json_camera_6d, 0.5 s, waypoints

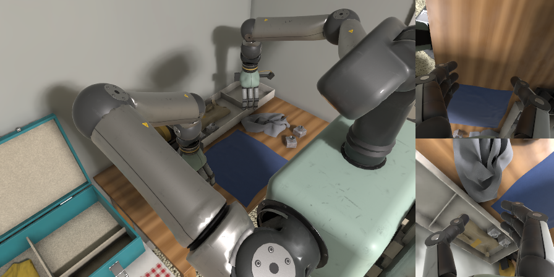R 164 -157 1240, 3 73 69, 7 68 -73, 59, tips 0 -39 145, 23 38 146, 0 38 146, -23 38 146. L -49 136 978, 3 73 69, -76 -43 49, 99, tips 0 59 145, 23 -57 147, 0 -57 147, -23 -58 147. Base. Camera 886, -3 -72 -69
{"right": {"position": [0.164, -0.157, 1.240], "rotation": [0.997, -0.071, 0.031, 0.071, 0.683, -0.727], "gripper": 0.059, "thumb": [0.000, -0.039, 0.145], "index": [0.023, 0.038, 0.146], "middle": [0.000, 0.038, 0.146], "ring": [-0.023, 0.038, 0.146]}, "left": {"position": [-0.049, 0.136, 0.978], "rotation": [-0.648, 0.535, -0.543, -0.762, -0.430, 0.485], "gripper": 0.099, "thumb": [0.000, 0.059, 0.145], "index": [0.023, -0.057, 0.147], "middle": [0.000, -0.057, 0.147], "ring": [-0.023, -0.058, 0.147]}, "base": [0.000, 0.000, 0.000]}

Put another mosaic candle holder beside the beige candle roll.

{"right": {"position": [0.307, -0.053, 1.199], "rotation": [0.999, -0.012, -0.032, -0.015, 0.688, -0.725], "gripper": 0.059, "thumb": [0.000, -0.038, 0.145], "index": [0.023, 0.037, 0.146], "middle": [0.000, 0.038, 0.146], "ring": [-0.023, 0.037, 0.146]}, "left": {"position": [-0.049, 0.136, 0.977], "rotation": [-0.647, 0.536, -0.542, -0.762, -0.430, 0.484], "gripper": 0.099, "thumb": [0.000, 0.059, 0.145], "index": [0.023, -0.058, 0.147], "middle": [0.000, -0.058, 0.147], "ring": [-0.023, -0.058, 0.146]}, "base": [0.000, 0.000, 0.000]}
